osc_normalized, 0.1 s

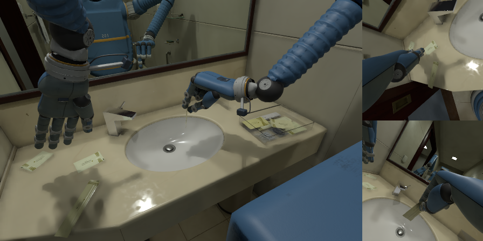R 723 -120 173, 54 31 -79, 72 31 62, 0, tips 19 61 199, 30 85 201, 11 72 101, -19 69 90. L 583 300 203, -51 19 -84, -83 -39 41, 45, tips 92 -165 118, 47 -228 154, 8 -245 163, -30 -231 155. Camera 99 212 557, 76 -36 -54, -45 -89 -4

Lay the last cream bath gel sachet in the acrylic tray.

[-0.021, -0.124, 0.012, -0.014, 0.016, -0.111, 1.00, 0.000, 0.000, 0.000, 0.000, 0.000, 0.000, 0.000, 0.000, 0.000, 0.000, 0.000, 0.000, 0.000, 0.000, 0.000, 0.000, 0.000, 0.000, 0.41, 0.000, 0.000, 0.000, 0.000, 0.000, 0.000, 0.000, 0.000, 0.000, 0.000, 0.000, 0.000]
